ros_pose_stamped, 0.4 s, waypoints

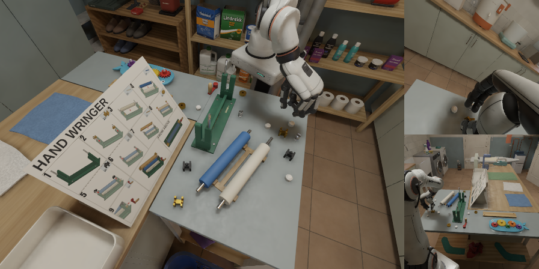R 417 377 101, 0 -1 -100, -18 98 -1, 27, tips 21 42 177, 34 90 178, 9 90 178, -14 57 94, -30 55 84. Base. Camera 984 503 593, -40 -43 -81, -73 68 0
pose: {position: {x: 0.4166, y: 0.3771, z: 0.1013}, orientation: {x: -0.089, y: 0.996, z: -0.008, w: 0.000}}
gripper: {position: 0.0270}
thumb: {thumb_x: 0.0213, thumb_y: 0.0422, thumb_z: 0.1769}
index: {index_x: 0.0336, index_y: 0.0905, index_z: 0.1780}
middle: {middle_x: 0.0089, middle_y: 0.0904, middle_z: 0.1778}
ring: {ring_x: -0.0139, ring_y: 0.0569, ring_z: 0.0940}
little: {little_x: -0.0300, little_y: 0.0553, little_z: 0.0843}
base: {forward: 0.0000, left: 0.0000, turn_left: 0.000}

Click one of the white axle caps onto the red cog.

pose: {position: {x: 0.3971, y: 0.4025, z: 0.0642}, orientation: {x: -0.112, y: 0.994, z: 0.001, w: -0.003}}
gripper: {position: 0.0271}
thumb: {thumb_x: 0.0214, thumb_y: 0.0420, thumb_z: 0.1769}
index: {index_x: 0.0334, index_y: 0.0913, index_z: 0.1780}
middle: {middle_x: 0.0089, middle_y: 0.0910, middle_z: 0.1778}
ring: {ring_x: -0.0140, ring_y: 0.0570, ring_z: 0.0934}
little: {little_x: -0.0296, little_y: 0.0552, little_z: 0.0844}
base: {forward: 0.0001, left: -0.0001, turn_left: 0.000}
